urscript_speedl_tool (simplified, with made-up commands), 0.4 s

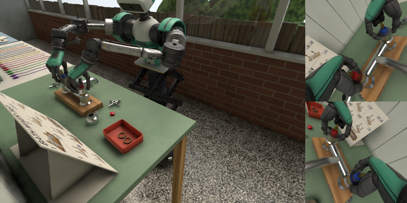R -483 420 858, 0 100 1, -14 1 -99, 38, tips 14 19 124, 24 72 126, 6 72 125, -10 40 60, -21 39 55. L -350 420 738, 1 100 0, 93 -1 38, 38, tips 14 -19 124, 24 -72 125, 6 -71 125, -10 -40 60, -21 -40 54. Base. Camera 1380, -2 56 83, 100 4 0

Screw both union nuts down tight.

right: speedl(in_tool([-0.001, 0.002, -0.002, 0.01, 0.01, 1.95]), a=5)
right: rq_move(192)
right: set_thumb([0.000, 0.000, 0.000])
right: set_index([0.000, 0.000, 0.000])
right: set_middle([0.000, 0.000, 0.000])
right: set_ring([0.000, 0.001, -0.003])
right: set_little([-0.002, 0.003, -0.006])
left: speedl(in_tool([0.000, 0.001, 0.001, -0.01, -0.01, 1.94]), a=5)
left: rq_move(193)
left: set_thumb([0.000, 0.000, 0.000])
left: set_index([0.000, 0.000, 0.000])
left: set_middle([0.000, 0.000, 0.000])
left: set_ring([0.000, -0.001, -0.003])
left: set_little([-0.001, -0.002, -0.006])
set_base([0.000, 0.000, 0.000])
